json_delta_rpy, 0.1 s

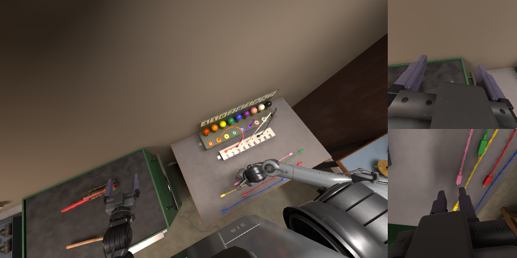R 111 -288 98, -6 13 -99, -90 -43 0, 26. L 351 247 365, 91 -12 -40, -21 -96 -18, 94. Base. Head -25 68. Camera 211 -24 1004, 33 -15 -93, -42 -91 0

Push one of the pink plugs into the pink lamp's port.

{"right": {"position": {"x": -4.9, "y": 0.8, "z": -6.5}, "rotation": {"roll": 3.2, "pitch": 1.2, "yaw": -2.7}}}
